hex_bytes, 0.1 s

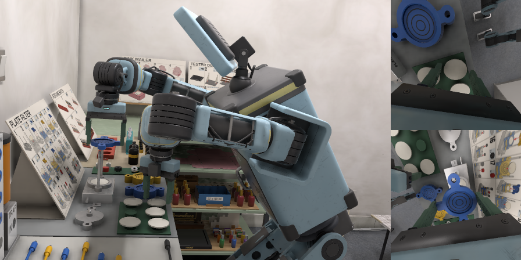R -253 304 1198, 0 100 0, -99 0 -14, 90. L -76 448 1131, 0 100 -1, 93 0 -37, 65. Base. Camera 484, 2 20 98, 100 -9 0

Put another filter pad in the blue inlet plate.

80281081B7FA7F680045D8048038177FC8097F468D800800800
